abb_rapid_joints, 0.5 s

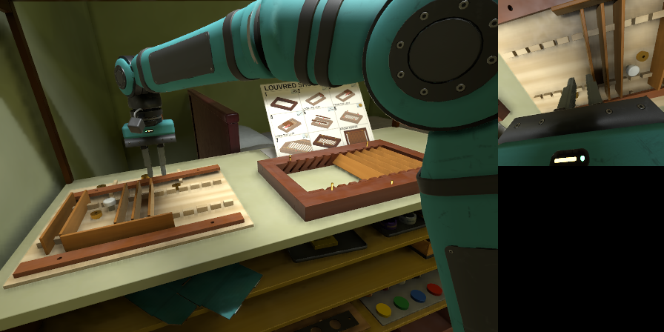R joints -46 14 82 2 83 30, 570 541 109, -1 3 -100, -27 96 3, 20. Base. Camera -43 322 346, 93 -2 -37, -4 -100 -7
MoveAbsJ [-46.2,13.8,82.0,1.6,83.1,30.3], vmax, fine, tool0;
g_MoveTo 19.8;
Set_base [0.0,0.0,0.0];

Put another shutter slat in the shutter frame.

MoveAbsJ [-48.5,15.9,81.7,0.1,82.2,32.7], vmax, fine, tool0;
